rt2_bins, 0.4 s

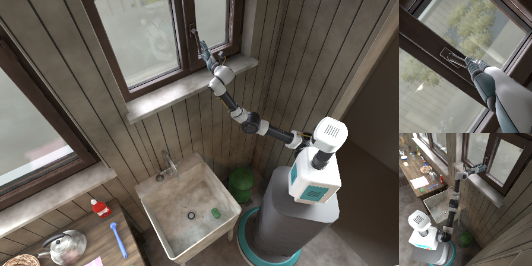R 665 -361 1739, 100 -4 7, -5 -100 6, 29, tips 55 104 75, 27 144 97, 5 153 103, -20 146 96, -39 121 88. Camera 366 650 2372, 18 -61 -77, -98 -21 -6

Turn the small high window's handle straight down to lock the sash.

0 131 131 133 138 117 128 176 128 128 128 128 128 128 127 129 127 129 127 128 129 128 128
